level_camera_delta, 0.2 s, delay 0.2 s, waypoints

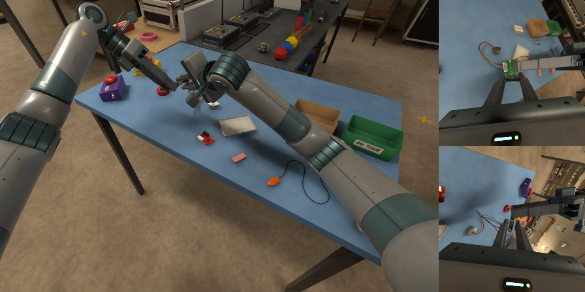R -116 349 598, -53 49 69, -50 -84 21, 20. L -161 369 601, 67 75 0, 57 -50 -65, 39. Camera 531, 0 74 67, 100 0 0

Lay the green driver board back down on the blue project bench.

R500499502500500500480 L501500500500500500490
